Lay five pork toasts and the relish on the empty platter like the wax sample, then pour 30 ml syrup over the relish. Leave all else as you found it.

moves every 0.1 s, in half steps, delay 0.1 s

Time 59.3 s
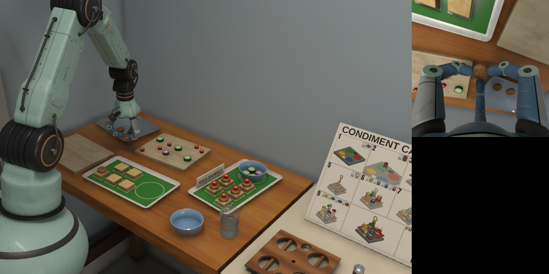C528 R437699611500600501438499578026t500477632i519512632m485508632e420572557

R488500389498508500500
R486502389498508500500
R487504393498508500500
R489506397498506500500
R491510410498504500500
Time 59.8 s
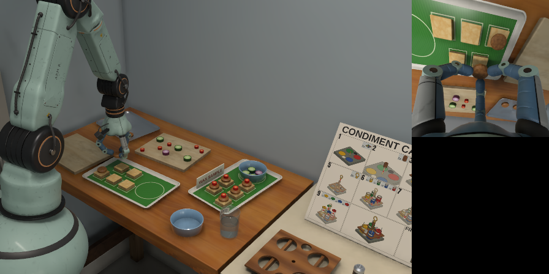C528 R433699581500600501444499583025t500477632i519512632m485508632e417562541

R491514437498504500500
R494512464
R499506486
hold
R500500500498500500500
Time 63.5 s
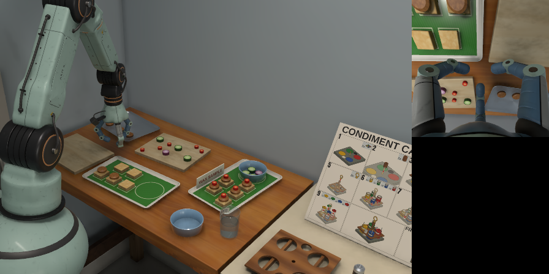C528 R428699607500600500460501592043t500471633i526514633m475514632e416569554

R491500602502514500500
R491502602502512502500
R491502602502512502500
R490502600502512500500
R490506596502510500500
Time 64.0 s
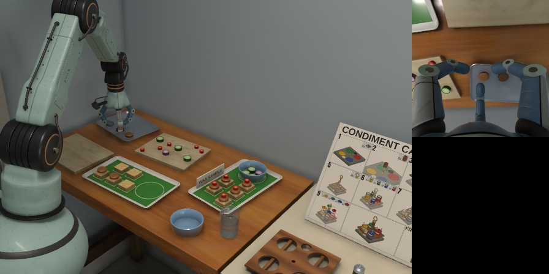C528 R425699635500600500472500596043t500471633i526514633m475514632e415581570

R491510587500506500500
R495512567502504500500
R496514543502504500500
R496508521
hold
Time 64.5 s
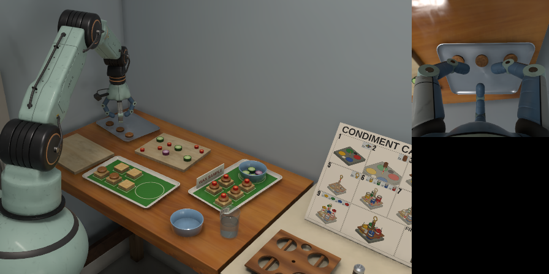C528 R423702656500600499478500598043t500471633i526514633m475514632e414595582

R500500500
hold
hold
hold
R500514500
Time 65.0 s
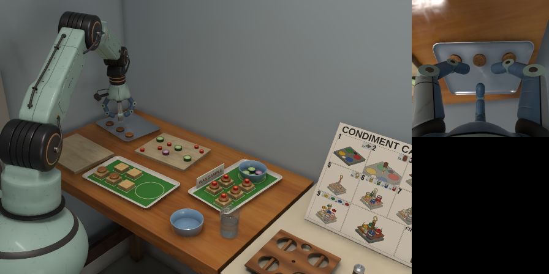C528 R423702656500600500478500598043t500471633i526514633m475514632e414595582

R502530498
R502544498
R502550498
R500542498
R500528498
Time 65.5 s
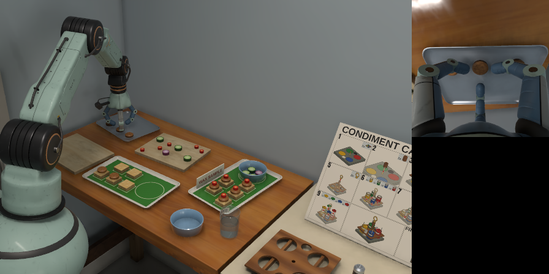C528 R423712656500600500478500598043t500471633i526514633m475514632e415600584

R500514500
hold
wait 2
Rt500506500i495498500m504498500
hold
Ri495498500m504498500
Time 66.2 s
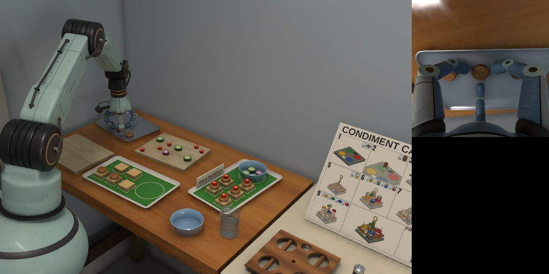C528 R423715656500600500478500598038t500474633i523513633m476514633e415602586

Rt500503500i495497500m504498500
Ri495497500m504498500
Rt500498500i500500499m504497500
Rm504497500
Rm504497500
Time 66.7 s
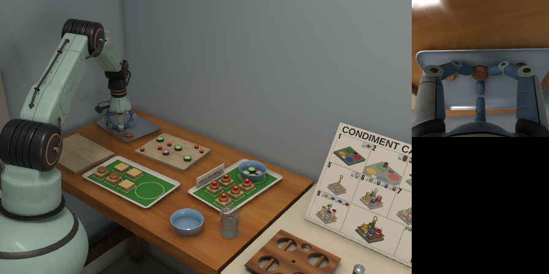C528 R423715656500600500478500598029t500476633i519512634m482511633e415601586

Rm504498500
Rt500503499i497498499m502499499
Rt500504498i496497498m502499498
Rm501499498
R500492500m502498498
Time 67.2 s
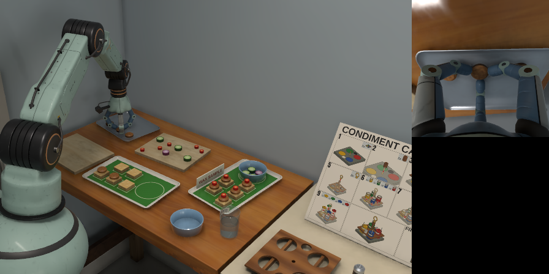C528 R423715656500600500478500598027t500475632i519512632m485509632e415602586

R500478500t500504499i496497498
R503458488500498500500t500504499i496497498m503498498
R507442469500496500500i495497498
R510442445500494500500t500504498
R516454422500492500500
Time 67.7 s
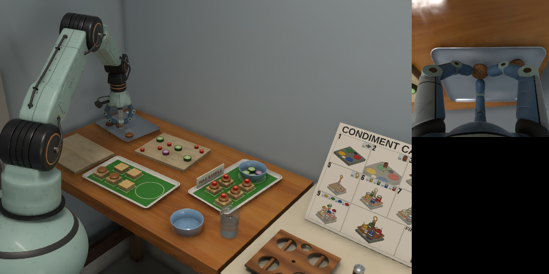C528 R424706653500600500477500597026t500476633i519511632m485508632e415595581

R520470407500490500500t500505498i495496497m504497498
R520482401498490500500i494496496m505497497
R520492399498490500500t500506497i493495496m506497497
R522498399498488500500
R522498399498488500500t500505497i494496496m505497497
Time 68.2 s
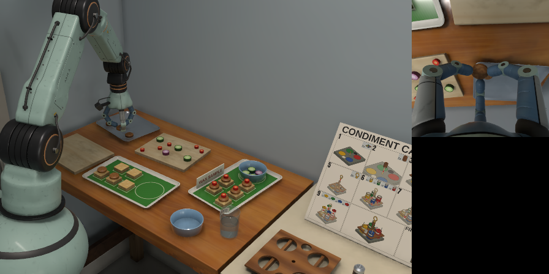C528 R429699628500600501468499595026t500477633i518511632m485508632e417577565

R522500399498488500500
R522500399498488500500t500506497i493495496
R520500399498488500500t500505497i494496496
R520500399498488498500t500506497i493495496
R522500401498488498500
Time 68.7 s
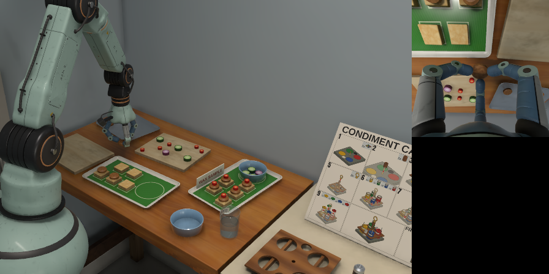C528 R436699598500600501456499590026t500477633i518511632m485508632e418565547

R522500399498490500500
R522502399498490500500
R520504401498490500500
R518506408500492500500
R516510424
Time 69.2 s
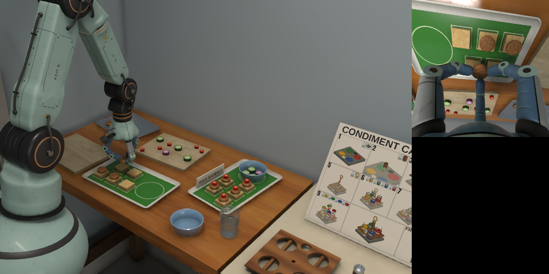C528 R441699573499600501448499586025t500477633i518511632m485508632e419561537

R510514447498498498500
R507512471
R503506490t500505497i494496496m504497497
Rt500504498i495497497m503498499
hold
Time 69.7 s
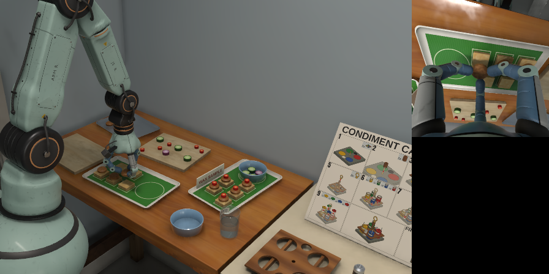C528 R443702561500600501446500584025t500477633i518511632m485508632e420560534

R500500500m503498498
R502506500
R502518500500498500500
R502528502
R502534502
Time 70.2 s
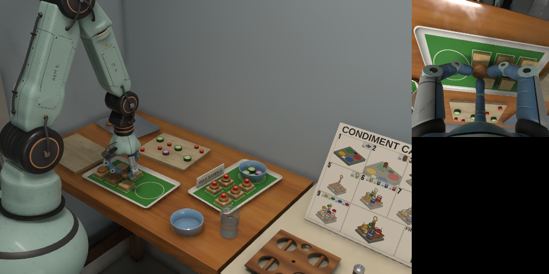C528 R444704560500600500446500584026t500477633i518512632m485508632e421561535

R500532502
R500526500
R500516500
R500506500
Rt500504498i494496497m504498498
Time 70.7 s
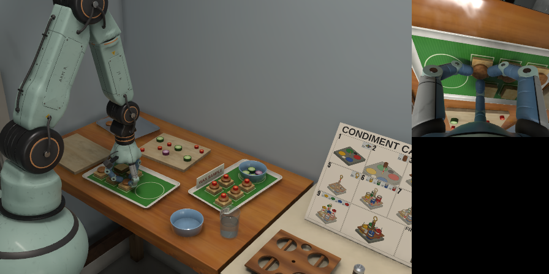C528 R444711561500600500446500584026t500477632i518512632m485509632e427565541

Ri494495496m505497498
Rt500505497i493495495m506497497
Rt500503499i496497498m503498499
Rt500501500i499500500m500500501
Rt500498500i502501500m498501500
Rt500495500i504502500m496502500
Rt500491500i508504500m489507500
Rt500494500m490506500
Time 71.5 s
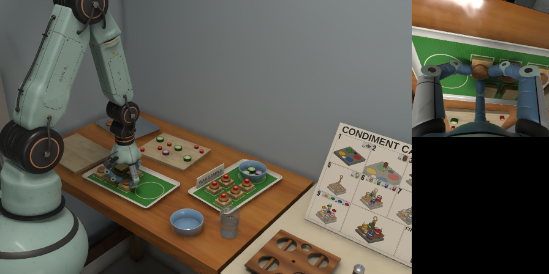C528 R444711561500600500446500584031t500474632i521513632m482510632e427565542

Ri504502500m493504500
Ri502500500
R500492500t500501500
R500476500
R495462515
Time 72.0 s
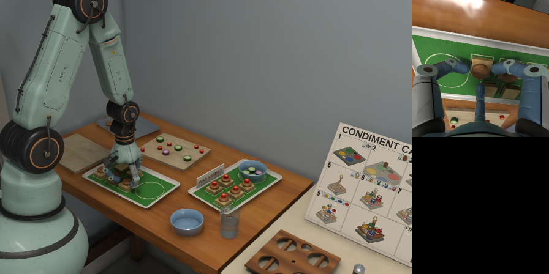C528 R444710561500600500446500584045t500470632i526515632m474515632e426565541

R486454542500502500500
R479460569500504500500
R475472587
R472484595500504502500
R470492600500504502500
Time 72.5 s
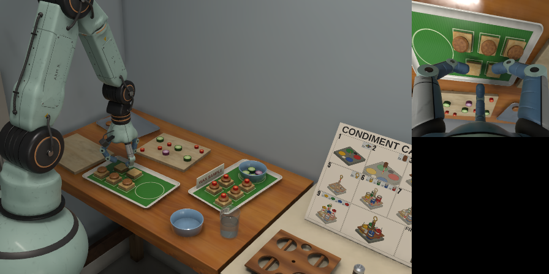C528 R439700577501600500447500585045t500470632i526515632m474515632e419561538

R470496600500504502500
R470500600500506500500
R470500602502506500500
R470500602502506502500
R470500600502506502500
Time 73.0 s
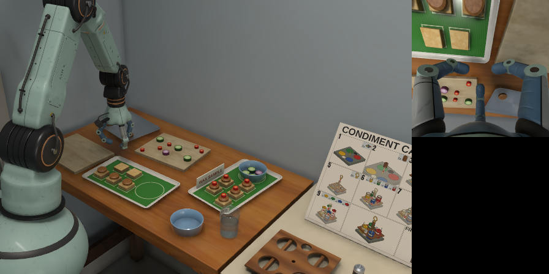C528 R431699604500600499452501588045t500470632i526515632m474515632e417567551

R470502598502504500500
R470500600502504500500
R470500600502506500500
R470500600502506502500
R470500600502504502500
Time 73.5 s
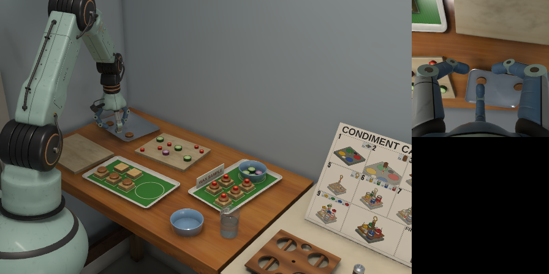C528 R422699631500600499457501590045t500470632i526515632m474515632e414577566

R472502597502504500500
R470502600502504500500
R472504597502504500500
R473508591502504500500
R478512577
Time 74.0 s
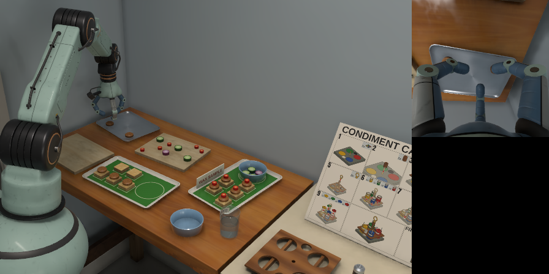C528 R414700658500600499460501592045t500470632i526515632m474515632e410593581

R483514552
R491512529
hold
hold
R500498500
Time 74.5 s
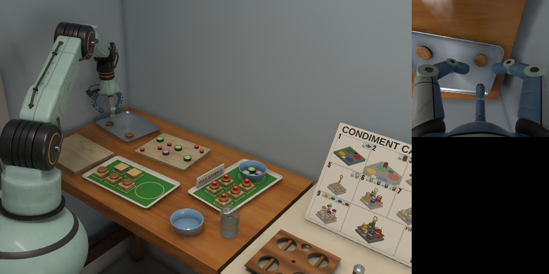C528 R411702668500600500461500592045t500470632i526515632m474515632e408605589

hold
hold
R500516500t500502500i498499500m502499500
R500532500500502500500t500505499i495497498m505497498
R500544502t500502500i499499500m501499500
R498548502t500499501
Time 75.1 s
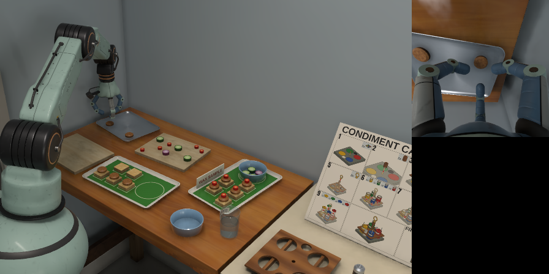C528 R411706668500600500461500592041t500472632i525514632m475514632e408606589

R498542500t500498501
R500530500
hold
R500504500
hold
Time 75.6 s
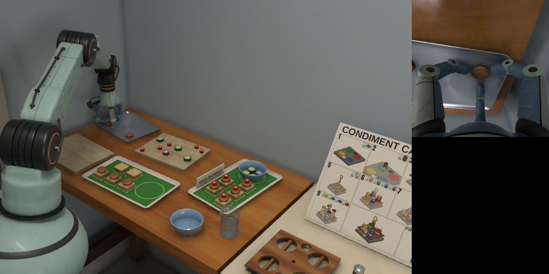C528 R411715668500600500461500592041t500472633i525514632m475514632e408611591

hold
Rt500506500i496498501m504498501
hold
Ri496498500m504498500
Rt500503500i495497500m505498500
Rt500498500i499500500m505497500
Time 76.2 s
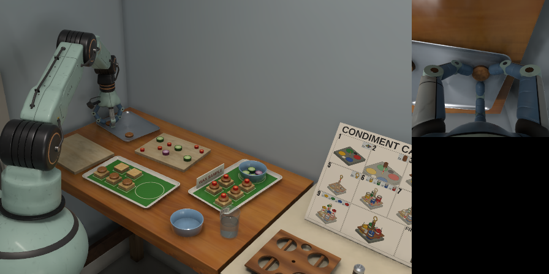C528 R411715668500600500461500592033t500477633i522512633m479512633e408611591

Rm505497500
Rt500500499i498499499m501499499
Rt500503498i495497497m503499497
Rt500505498i492495496m505497496
Rt500505498i491495495m507497496
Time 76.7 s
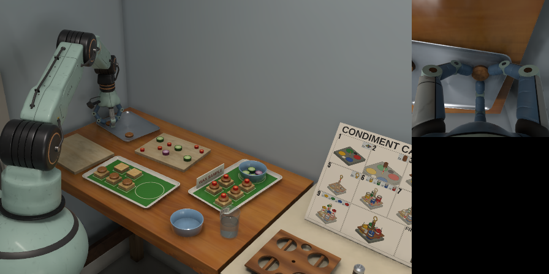C528 R411715668500600500461500592029t500477632i520512633m482510632e408611591

R500498500
R502484500i493496496
R502468496
R506450479
R512442459
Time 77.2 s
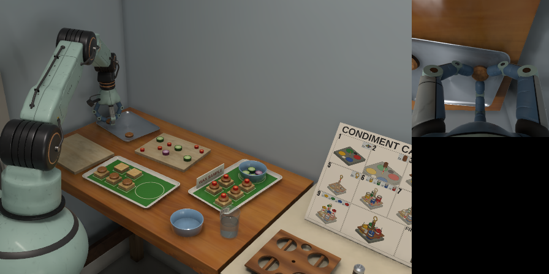C528 R411711668500600500461500592026t500478632i519511632m483509632e408609590

R519446436
R525462415498500500500
R528476405
R530488402
R530496402
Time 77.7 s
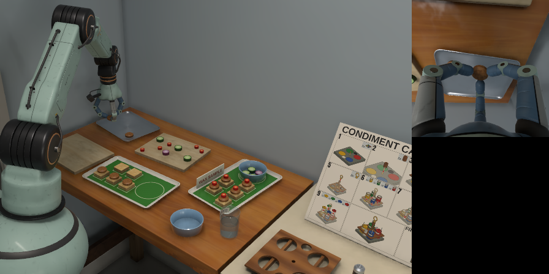C528 R417699647500600501461499592026t500478632i518511632m483509632e412585574

R530498402
R530498402
R528500401t500505497m505497497
R528500403
R530500402
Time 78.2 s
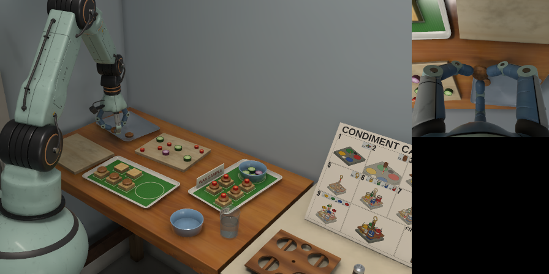C528 R425699623500600501461499592026t500478632i518511632m483509632e415574562

R530502402
R530502402
R528504407
R523508417
R518512438
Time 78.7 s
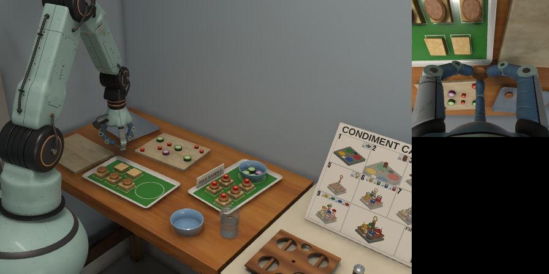C528 R433700596500600501461499592026t500478632i518511632m483509632e418566548

R512514461
R506508481
hold
R500500498
hold
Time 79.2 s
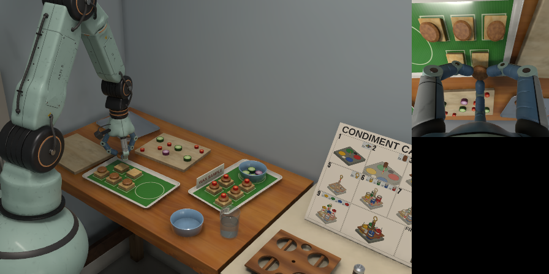C528 R436702586500600500461500592026t500478632i518511632m483509632e419564545

R500502500i495496498m505496497
R500514502
R498526502
R498534500
R498536500
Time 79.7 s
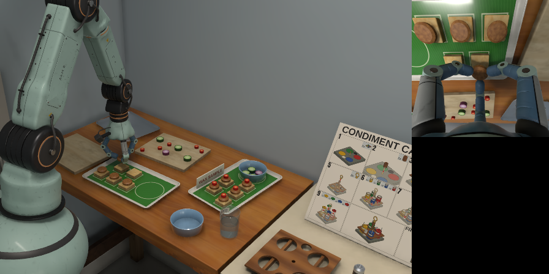C528 R436706586500600500461500592026t500478632i518511633m483509632e420566548

R500530500
R500522500
hold
hold
hold
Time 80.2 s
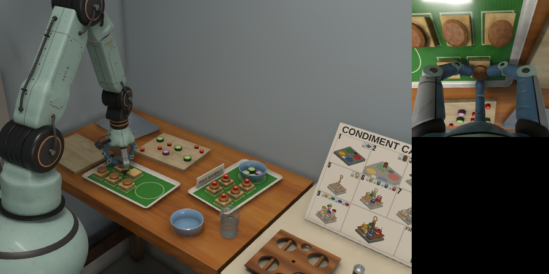C528 R435711586500600500461500592026t500478632i518511633m483509632e422569553

R500506500t500503499i497498499m502498499
Rt500501500i499500500m501500500
Rt500498500i502501500m498501500
Rt500495500i504502500m496502500
Rt500493501i507503500m493504501
R500502500t500494501i506503500m493505501
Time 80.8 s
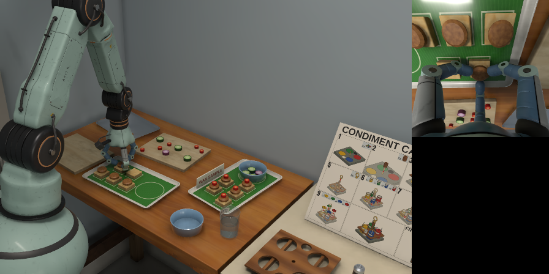C528 R435711586500600500461500592030t500476631i520512633m481510631e422570553

Rt500499501i503502500m496503501
Ri501500500
hold
hold
R500490500
R500474500
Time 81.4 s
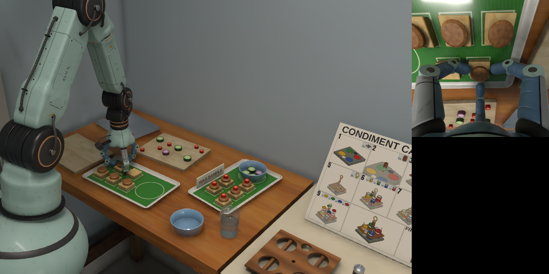C528 R435712586500600500461500592041t500472633i525514633m475514633e422570553

R500460518500504500500
R499450546500510500500
R498456577500516500500
R496470597500520500500
R497486605500524500500
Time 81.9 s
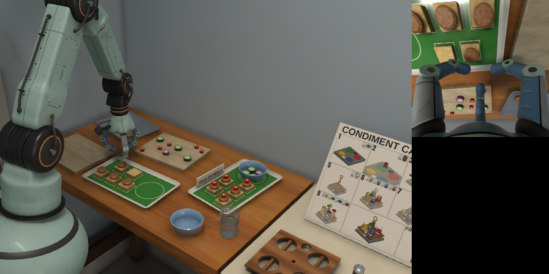C528 R435701596500600500468500595041t500472633i525514633m475514633e419567550

R497492609500526502500
R497498609502526502500
R495502609502524500500
R495504607502522500500
R497506603502520500500
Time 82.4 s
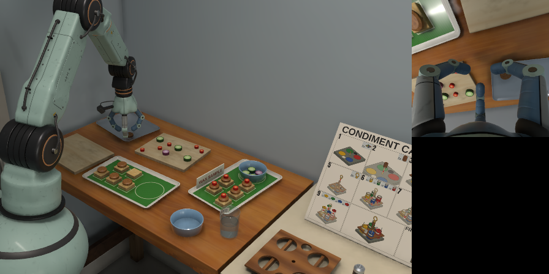C528 R434700628500600499493501600041t500472633i525514633m475514633e419580567

R499510587502516500500
R498514559502510500500
R499512532
R501508514502502500500
R500502504
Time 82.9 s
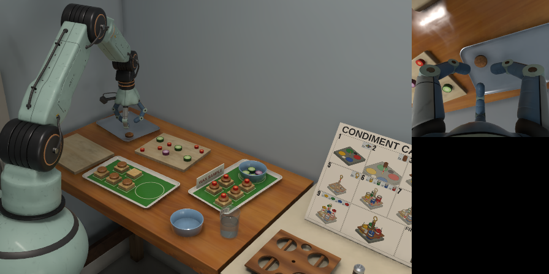C528 R433702645500600499503501600041t500472633i525514633m475514633e419589576

hold
hold
hold
R502514498
R502530498
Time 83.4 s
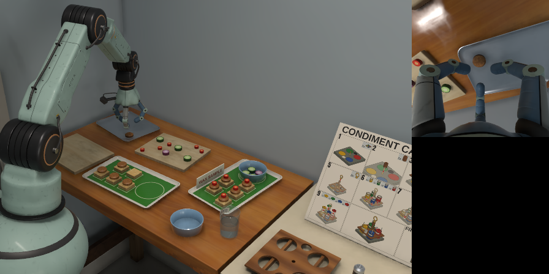C528 R433702646500600500504500600041t500472633i525514633m475514633e419589576

R504544498
R502550498
R502542500
R500528500
R500514500
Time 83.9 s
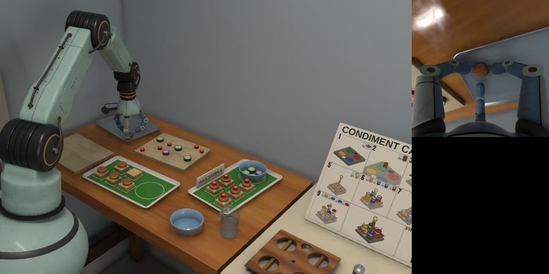C528 R434713645500600500504500600041t500472633i525514633m475514633e420595580

hold
hold
hold
Rt500505500i495498500m504498500
hold
Rt500505500i495498500m504498500
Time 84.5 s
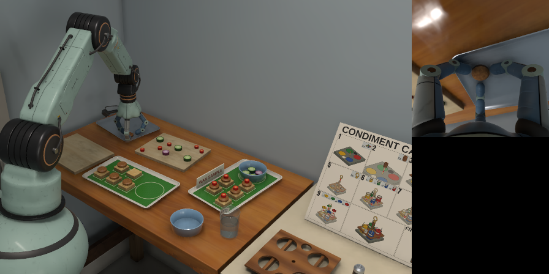C528 R434715645500600500504500600036t500475633i523513633m477513633e420595580

Rt500503500i496497500m504498500
Rt500498500i500499500m504498500
Rm504497500
Rm504497500
Rt500501499i498499499m501499499
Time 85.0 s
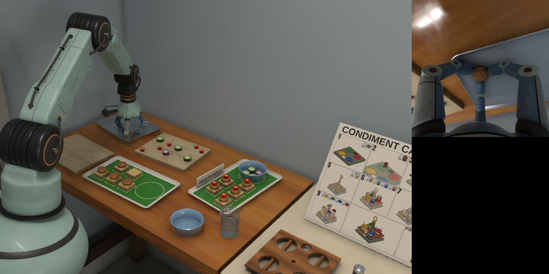C528 R434715645500600500504500600030t500475633i521511633m483510633e420595580

Rt500504498i495497497m503499497
Rt500505498i493497497m504498497
R500492500
R500474498500498500500
R503456486500494500500m505498498
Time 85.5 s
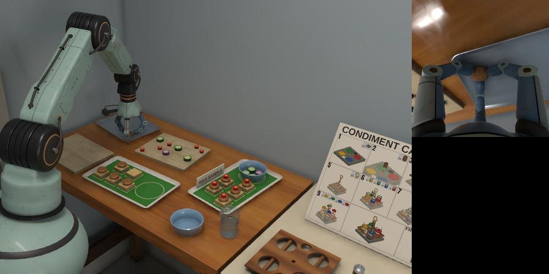C528 R434713645500600500504500600027t500477632i519511632m483509632e420595580

R506440463500488500500i495496497
R513442436498482500500
R517454412498478500500t500504498i494496497m505497497
R520472399498474500500m506497497
R521486395498470500500t500505497i493496496m506497496
